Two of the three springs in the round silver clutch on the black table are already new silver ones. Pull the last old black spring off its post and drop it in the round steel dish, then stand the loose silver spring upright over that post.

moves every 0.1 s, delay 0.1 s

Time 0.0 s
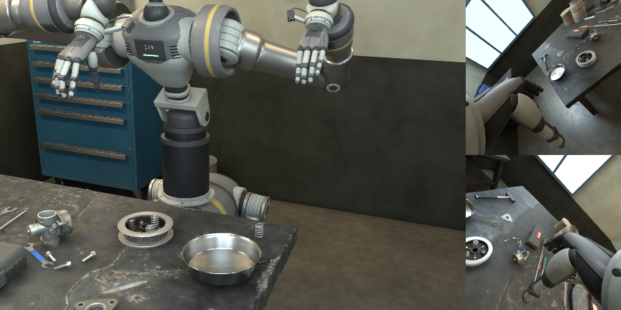C518 R420553518500600500464500407080t513490603i518589604m503590605r489590602l476588586e355521569 L542549542500600499536501593081t513510603i518411604m503410605r489410602l476412586e574560613

hold
Lm500501500
Li498500500m500516499r500509501l500502501
Li497500500m500537488r500536496l502520506
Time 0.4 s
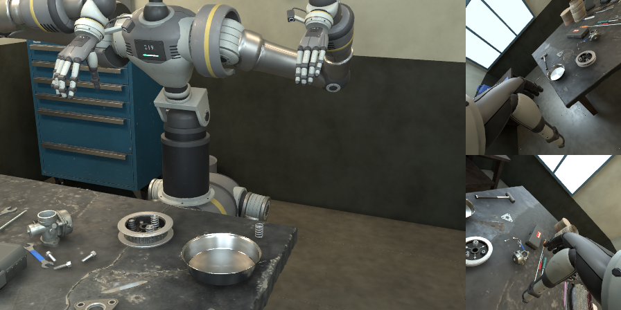C518 R420553518500600500464500407080t513490603i518589604m503590605r489590602l476588586e355521569 L542549542500600499536501593081t513510603i518411604m503412605r489410602l476412586e574560613

Li496500500m501547468r502553473l505545497
Li497500500m502534463r502543457l506551473
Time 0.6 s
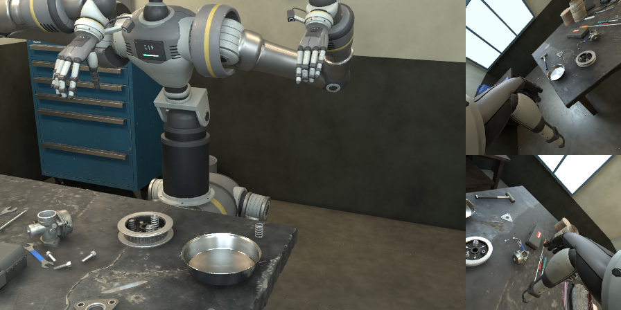C518 R420553518500600500464500407080t513490603i518589604m503590605r489590602l476588586e355521569 L542549542500600499536501593078t513510603i516411604m503430603r489424603l477418589e574560613

Lr502519463l503531461
Ll501510471
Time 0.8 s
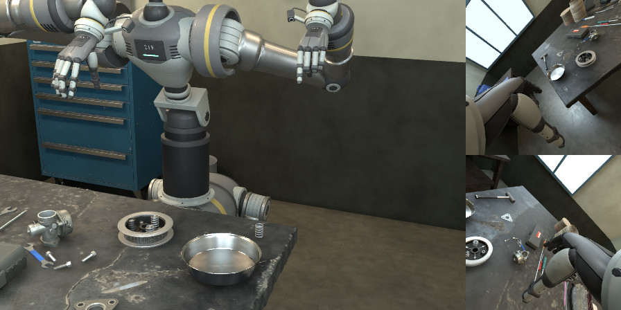C518 R420553518500600500464500407080t513490603i518589604m503590605r489590602l476588586e355521569 L542549542500600499536501593062t513510603i513411604m505462571r491466569l482465573e574560613

Lm500501495l501500489
Lm500500496r500499496l501500495
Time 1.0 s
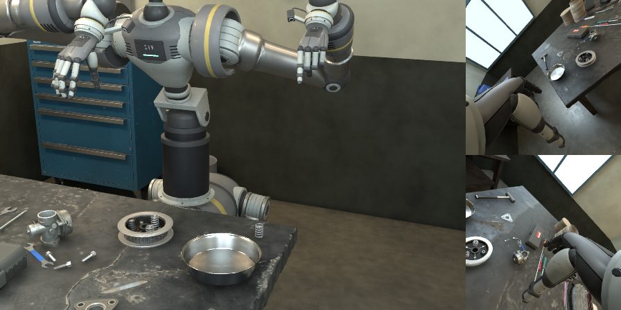C518 R420553518500600500464500407080t513490603i518589604m503590605r489590602l476588586e355521569 L542549542500600499536501593061t513511603i513411604m505463566r491467559l482468554e574560613

L498502498t500497501i500503501
L495504496t500493501i500507501
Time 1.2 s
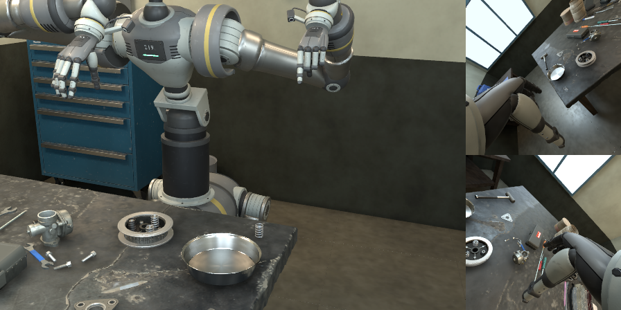C518 R420553518500600500464500407080t513490603i518589604m503590605r489590602l476588586e355521569 L542549542500600499536501593061t513511603i513411604m505463563r491466557l482468551e574560613

L490508492501499500500t500490501i500510501r500500499
L484513487500498500500t500489500i500510500
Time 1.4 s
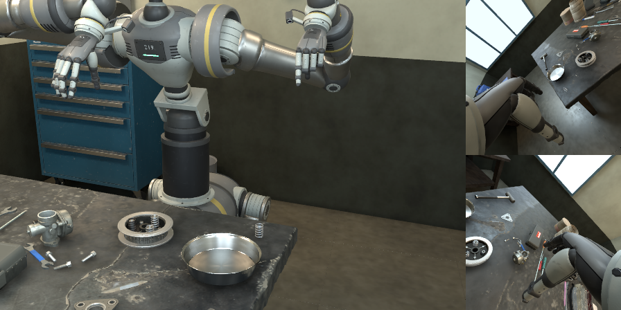C518 R420553518500600500464500407080t513490603i518589604m503590605r489590602l476588586e355521569 L541550541500600500535500594053t513506604i513417605m505463563r491466556l482468550e574560613

L476519481500497500500t500489500i500510500
L470523477500496500500t500489500i500510500
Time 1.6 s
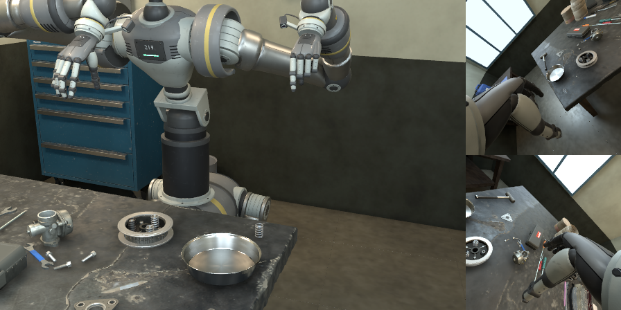C518 R420553518500600500464500407080t513490603i518589604m503590605r489590602l476588586e355521569 L537553537500600500534500594043t513498604i513423605m505463563r492466556l482468550e574560612

L466526474500496500500t500489500i500510500
L464527473499497500500t500489500i500510500
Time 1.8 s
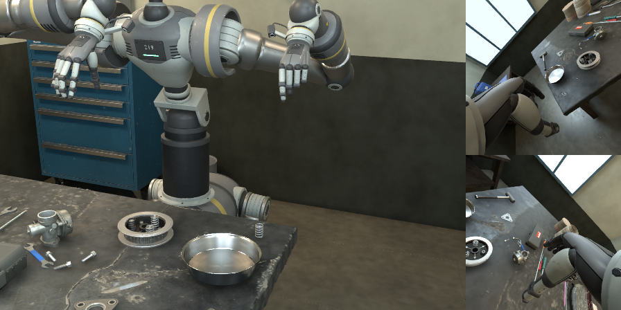C518 R420553518500600500464500407080t513490603i518589604m503590605r489590602l476588586e355521569 L530559532500600500531500595033t513492605i513430605m505463563r492466556l482468550e575558609

L463527473499497500500t500497500i500501500
L462527473500496500500t500493499i500509499m500500499r500500499l500499499
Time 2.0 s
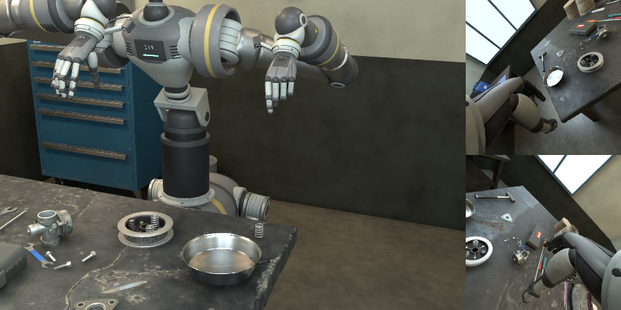C518 R420553518500600500464500407080t513490603i518589604m503590605r489590602l476588586e355521569 L523563528500600500529500596025t513487605i513435605m505463563r492466556l482468550e576555603

L461527474500496500500t500502500i500501500m500500499r501500500l500499500
L461526475499496500500t500499500i500504500m500501500r501500500
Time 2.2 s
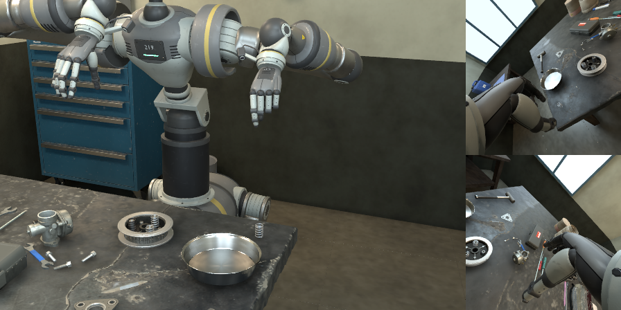C518 R420553518500600500464500407080t513490603i518589604m503590605r489590602l476588586e355521569 L513571520500600501526499597020t513483604i513439605m505463562r492466555l482467550e577550594

L460525477499496500500t500499500m500500501r500500501
L459525477499496501500t501485497i501513497m500500499r499500499l500500499
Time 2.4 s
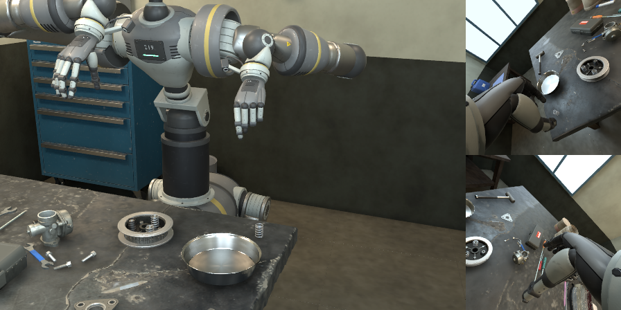C518 R420553518500600500464500407080t513490603i518589604m503590605r489590602l476588586e355521569 L504576515501600500523500597021t513484604i513439605m505464562r492466555l482467550e576545583

L458525478499496501500t500499500i499500500m500499500r499500500l500501500
L457524479500496500500t500499500i499500500
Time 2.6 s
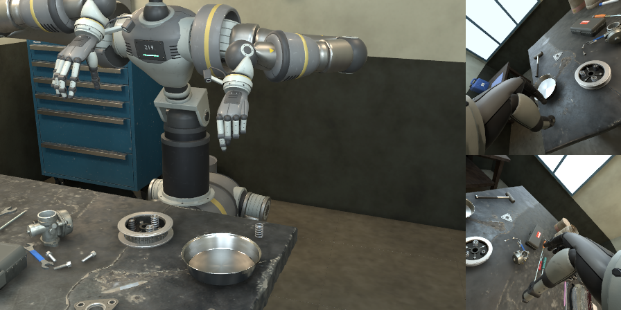C518 R420553518500600500464500407080t513490603i518589604m503590605r489590602l476588586e355521569 L495582510500600500520500598010t513477603i514446604m505464562r492466555l482467550e573540571

L456522481500496500500t499504501i499495501m500500501e463481440
L454520482500496500500e459488444
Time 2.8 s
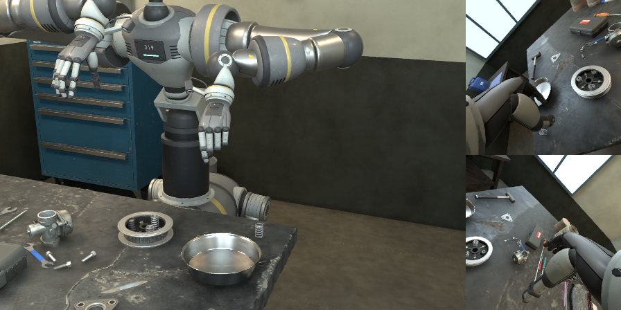C518 R420553518500600500464500407080t513490603i518589604m503590605r489590602l476588586e355521569 L485587506501600500517500599014t513479604i513442605m505463562r491466555l482467550e566534557

L453520484500496501500e453488448
L453519485499496501500e448487453
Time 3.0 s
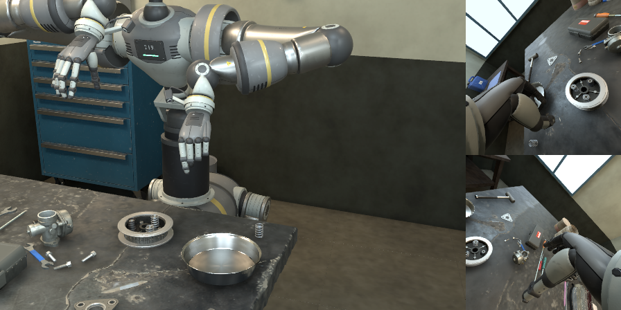C518 R420553518500600500464500407080t513490603i518589604m503590605r489590602l476588586e355521569 L475592502500600501514499599015t513480604i513441605m505463562r491466555l482468550e557531545

L453518486499496500500e446491459
L454518487500496500500e444492465
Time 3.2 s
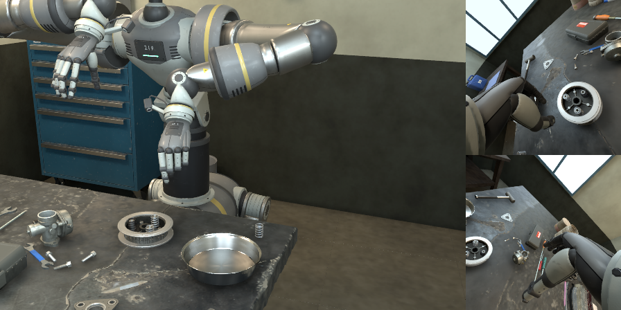C518 R420554518500600500464500407080t513490603i518589604m503590605r489590602l476588586e355521569 L464596499500600500511500599016t513480604i513441605m505463563r491466555l482468550e546528534

L461520489500497500500e451497474
L471522491499498500500
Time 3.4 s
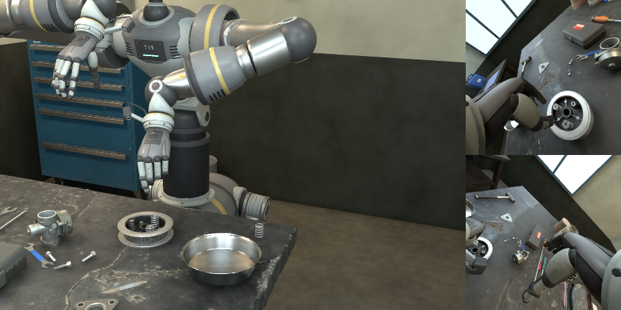C518 R420553518500600500464500407080t513490603i518589604m503590605r489590602l476588586e355521569 L454600497500600500508500600016t513480604i513441605m505463563r491466555l482468550e533526527

L481522495
L490519498500499501500
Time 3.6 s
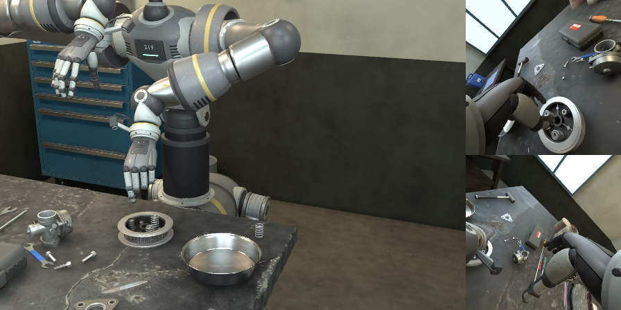C518 R420553518500600500464500407080t513490603i518589604m503590605r489590602l476588586e355521569 L449605495500600500507500600016t513480604i513441605m505463563r491466555l482468550e524527523

L496514499
L499509499
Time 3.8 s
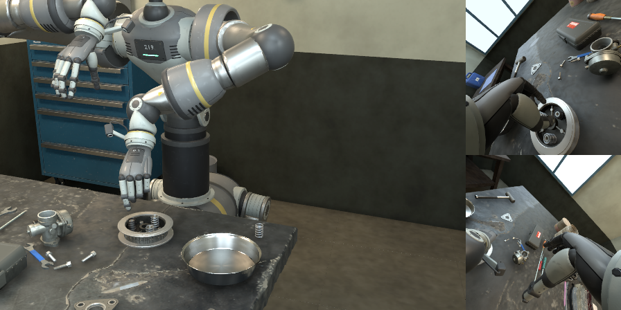C518 R420553518500600500464500407080t513490603i518589604m503590605r489590602l476588586e355521569 L447609495500600500506500600016t513480604i513441605m505463563r491466555l482468550e521530521

L500504500
hold
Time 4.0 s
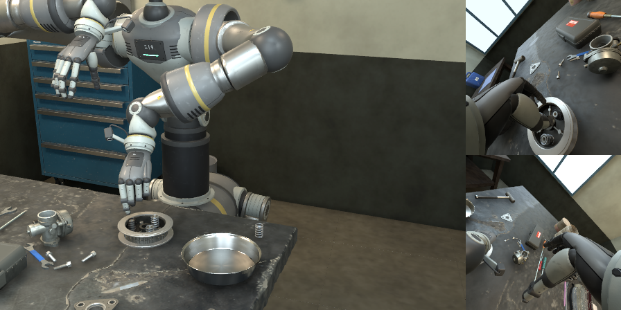C518 R420553518500600500464500407080t513490603i518589604m503590605r489590602l476588586e355521569 L447611494500600500506500600016t513480604i513441605m505463563r491466555l482468550e520531521

hold
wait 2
L501503500
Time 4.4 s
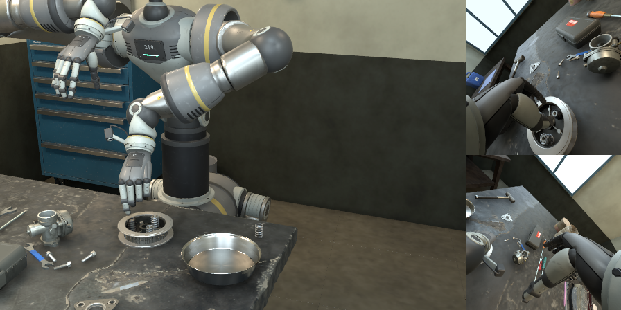C518 R420553518500600500464500407080t513490603i518589604m503590605r489590602l476588586e355521569 L447611495500600500506500600016t513480604i513441605m505463563r491466555l482468550e520531521

L501507500
L500511500
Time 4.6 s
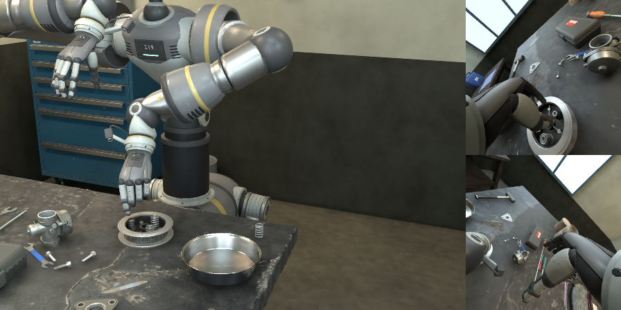C518 R420553518500600500464500407080t513490603i518589604m503590605r489590602l476588586e355521569 L447611495500600500506500600016t513480604i513441605m505463563r491466555l482468550e520531521

L500512500
L500512500500499499500
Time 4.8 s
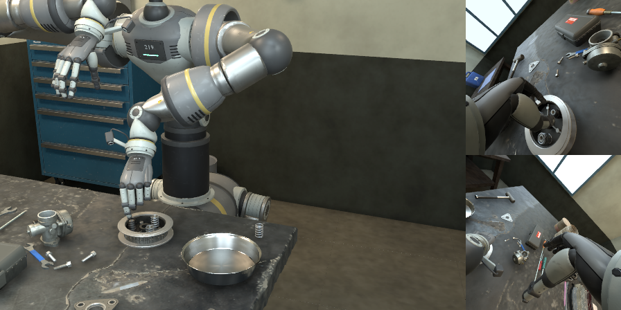C518 R420553518500600500464500407080t513490603i518589604m503590605r489590602l476588586e355521569 L447613495500600500506500600016t513480604i513441605m505463563r491466555l482468550e519533521

L500510500
L500507500500500500500
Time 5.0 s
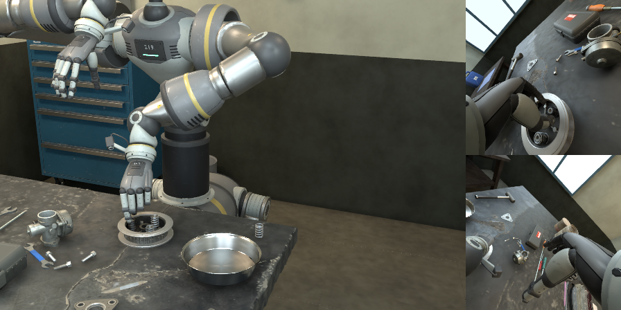C518 R420553518500600500464500407080t513490603i518589604m503590605r489590602l476588586e355521569 L447616495500600500506500600016t513480604i513441605m505463563r491466555l482468550e518534520

L500505500
hold
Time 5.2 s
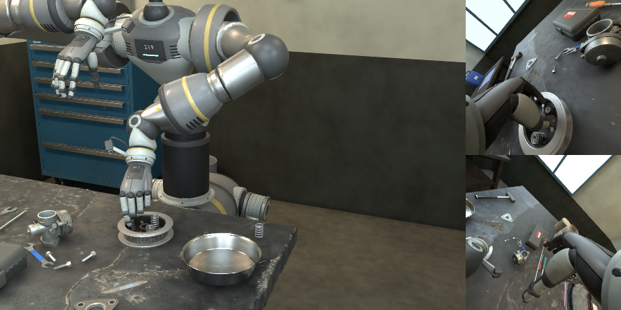C518 R420553518500600500464500407080t513490603i518589604m503590605r489590602l476588586e355521569 L447618495500600500505500600016t513480604i513441605m505463563r491466555l482468550e518535520

hold
hold
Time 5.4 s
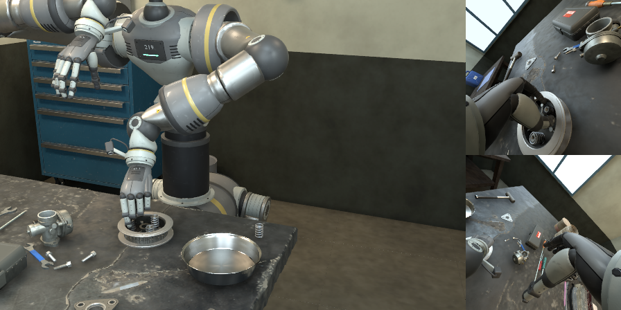C518 R420553518500600500464500407080t513490603i518589604m503590605r489590602l476588586e355521569 L447618495500600500506500600016t513480604i513441605m505463563r491466555l482468550e518535520

Lt500497500i500502500
Lt500494500i500505500
Lt500491500i500508500
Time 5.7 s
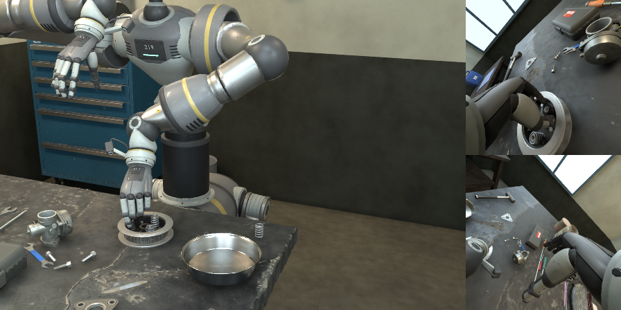C518 R420553518500600500464500407080t513490603i518589604m503590605r489590602l476588586e355521569 L447618495500600500506500600014t513479604i513442605m505463562r491466555l482468550e518535520

Lt500499500i500505500
Lt501495499i501504499m500500499r500500499l500500499
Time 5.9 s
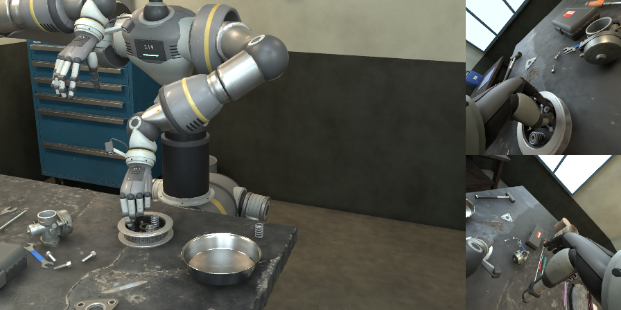C518 R420553518500600500464500407080t513490603i518589604m503590605r489590602l476588586e355521569 L447618495500600500506500600007t513474604i513446605m505464562r491466555l482468550e518535520

Lt501491497i501508497m500500497r500500497l501500498
L500498500t501490497
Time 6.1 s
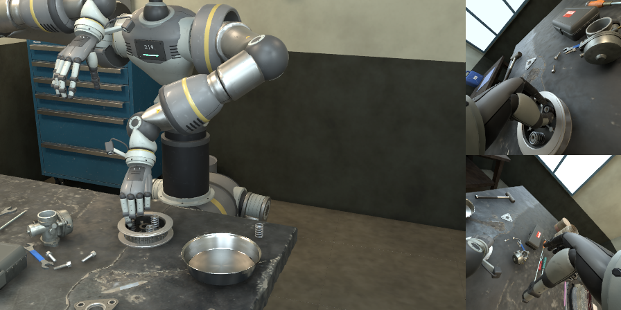C518 R420553518500600500464500407080t513490603i518589604m503590605r489590602l476588586e355521569 L447618495500600500506500600007t513475604i513447605m505464562r491466555l482468550e518535520

L500494500t501490497m500500497l501500498
L500487500t500491498i501508498m500500497r500500498l501500498
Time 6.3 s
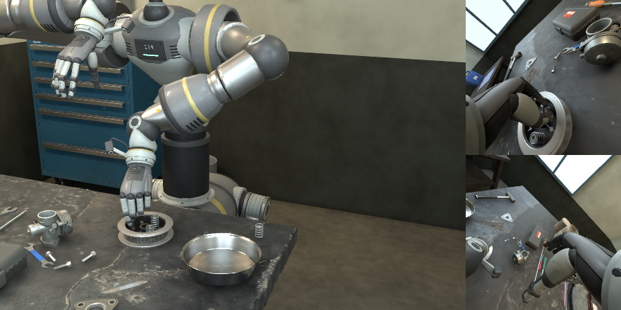C518 R420553518500600500464500407080t513490603i518589604m503590605r489590602l476588586e355521569 L447618495500600500506500600005t513473604i513447604m505463560r491466553l483468548e518535520

L500480500r500500498
L503476498m500500497r500500498l500500498
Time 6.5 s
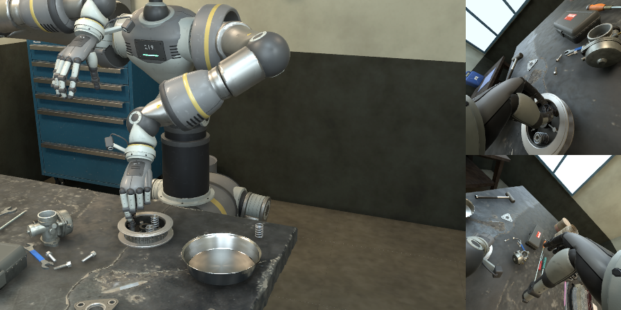C518 R420553518500600500464500407080t513490603i518589604m503590605r489590602l476588586e355521569 L447614495500600500506500600005t513473604i513447605m505463558r492466552l483467547e518534520

L508477495
L517482489m500500498r500500498l500500498
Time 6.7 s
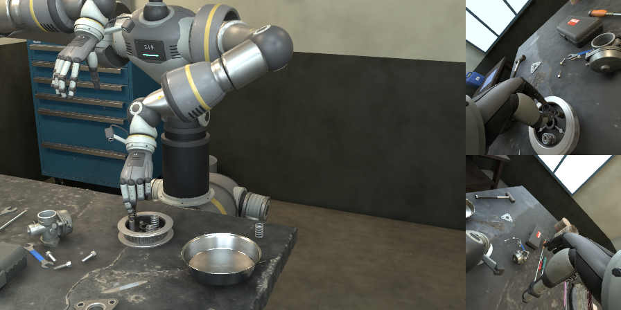C518 R420553518500600500464500407080t513490603i518589604m503590605r489590602l476588586e355521569 L448609494500600500506500600005t512473604i513447605m505463556r492467551l483467546e520530521

L528489481m500500498r500500498l500499498
L536495476e532500514
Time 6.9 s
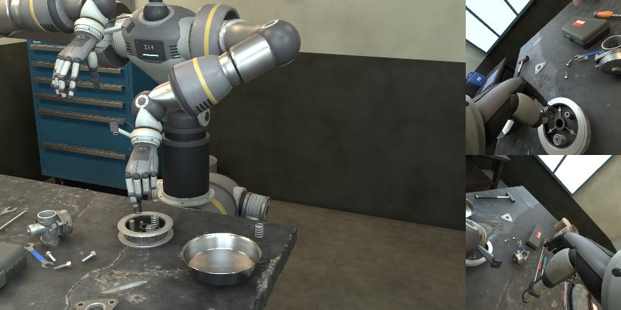C518 R420553518500600500464500407080t513490603i518589604m503590605r489590602l476588586e355521569 L452606491500600500506500600005t512473604i513447605m505463555r492467550l482467545e524528523

L541499474
L542500473m500499499r500499499l500499499
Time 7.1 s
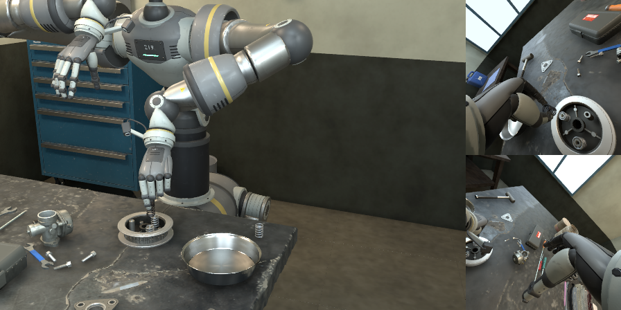C518 R420554518500600500464500407080t513490603i518589604m503590605r489590602l476588586e355521569 L461605485500600500506500600005t512473604i513447605m505463554r492467549l482467544e531528525

L542500473
L543500473
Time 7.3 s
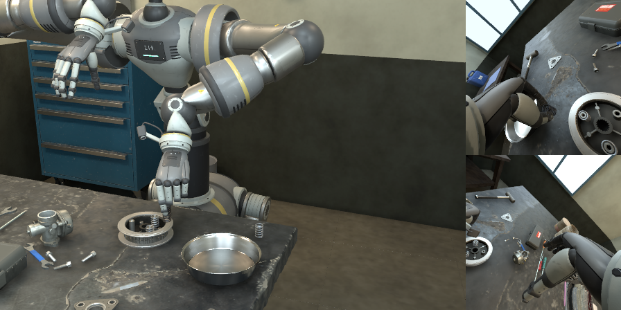C518 R420553518500600500464500407080t513490603i518589604m503590605r489590602l476588586e355521569 L470605479500600500506500600006t512473604i513447605m505463554r492466548l482466543e537528529

L543500472
L540502474m500500499r500499499l500499500
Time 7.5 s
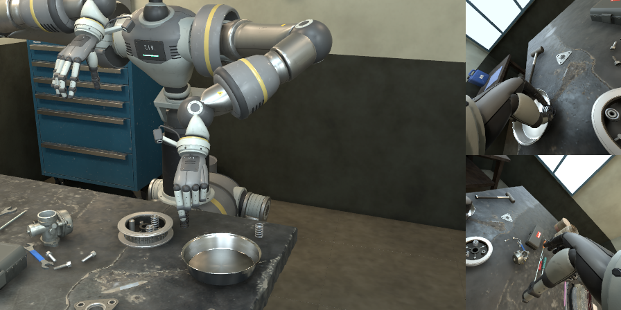C518 R420553518500600500464500407080t513490603i518589604m503590605r489590602l476588586e355521569 L480605473500600500506500600006t512473604i513447605m505462553r492466548l482466543e542528532

L535504477
L527510483e507508505
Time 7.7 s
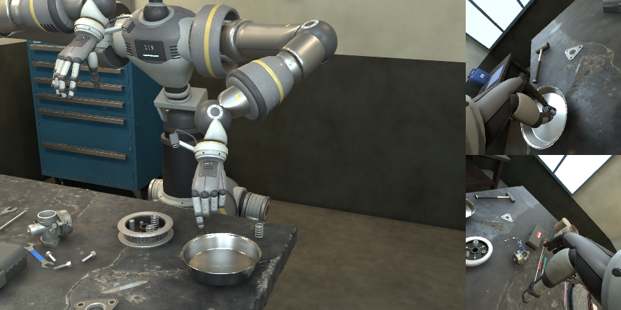C518 R420553518500600500464500407080t513490603i518589604m503590605r489590602l476588586e355521569 L488605467500600500506500600006t512473604i513447605m505462553r492465548l482465543e546528535

L518517489
L509521494
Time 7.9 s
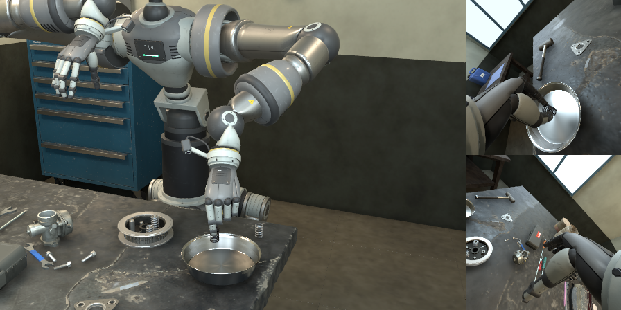C518 R420553518500600500464500407080t513490603i518589604m503590605r489590602l476588586e355521569 L493608464500600500506500600006t512473604i513447605m505462552r492465547l482465543e547530536

L502519498e493501494
L500514500e493498495
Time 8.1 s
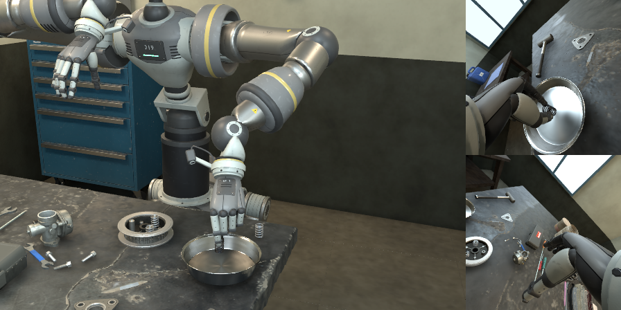C518 R420554518500600500464500407080t513490603i518589604m503590605r489590602l476588586e355521569 L495613463500600500506500600006t512473604i513447605m505462552r492465547l482465543e547532535

L500507500e496499497
L500504501
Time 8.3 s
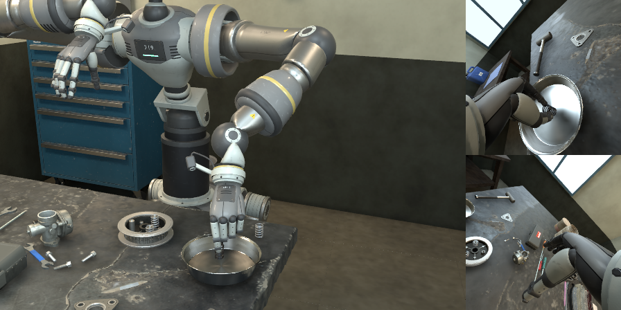C518 R420553518500600500464500407080t513490603i518589604m503590605r489590602l476588586e355521569 L495615463500600500506500600006t512473604i513447605m505462552r492465547l482465543e545531534

L500502500
hold
